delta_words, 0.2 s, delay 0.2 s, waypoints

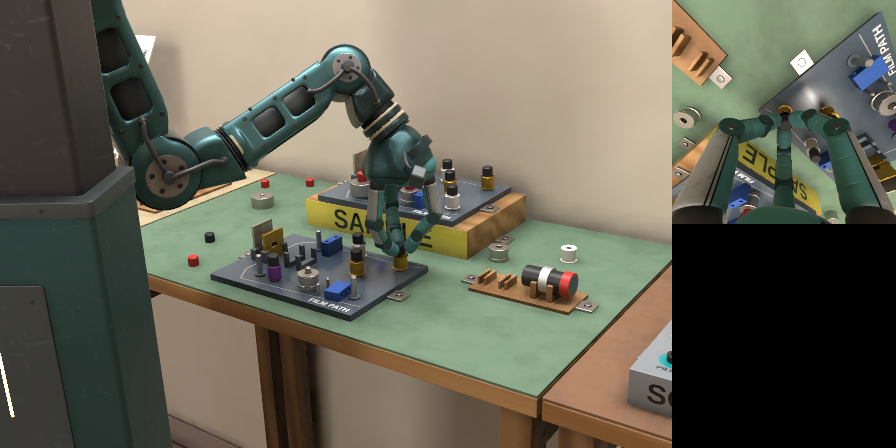R 63 430 1078, 0 100 0, -95 0 31, 10, tips 0 -12 151, 13 8 152, -11 6 151. Base. Camera 480, -2 35 94, 100 6 0

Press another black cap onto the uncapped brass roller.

R down 9 ccw 1 open 8t500523486i469482476m530483477 B500500500
